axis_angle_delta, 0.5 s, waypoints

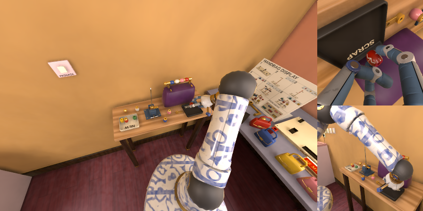R 561 -104 49, 34 58 -74, 36 65 68, 32, tips 0 28 102, 19 9 148, -20 10 149. Camera 18 150 675, 66 -1 -76, -1 -100 0

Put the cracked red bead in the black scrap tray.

position: 0.2 -0.6 -3.3; rotation: -0.67 -0.33 -0.66 0.4; gripper: 1.7; thumb: 0.0 0.0 0.0; index: -0.6 -0.1 -0.2; middle: 0.7 -0.1 -0.2
